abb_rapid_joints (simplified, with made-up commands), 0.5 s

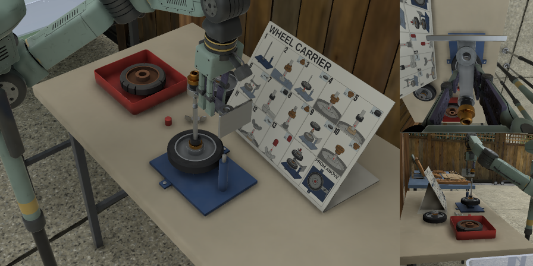R joints 36 118 80 71 66 113 -3, 368 -514 253, 4 10 -99, -94 35 0, 27. Torso joints 567. Base. Camera -391 -926 915, 65 38 -66, 51 -86 0
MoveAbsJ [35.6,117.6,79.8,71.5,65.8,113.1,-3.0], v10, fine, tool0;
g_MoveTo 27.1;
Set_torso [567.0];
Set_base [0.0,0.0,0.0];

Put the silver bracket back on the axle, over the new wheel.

MoveAbsJ [33.7,116.3,79.2,74.6,65.8,110.7,-4.1], v30, fine, tool0;
g_MoveTo 0.0;
Set_base [-0.1,0.1,0.0];
